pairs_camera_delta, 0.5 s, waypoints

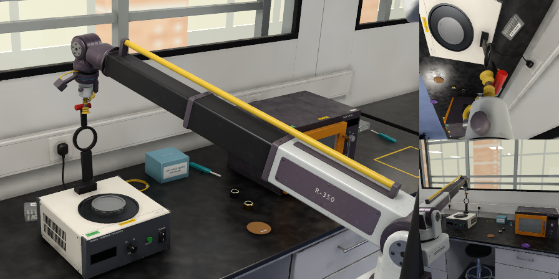R -349 -75 1709, -11 90 43, -91 -26 31, 40. Camera 954, 6 -93 -37

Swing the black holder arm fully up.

position x=+49 y=+18 z=-17 rotation rx=+0.2 ry=-2.8 rz=-1.1
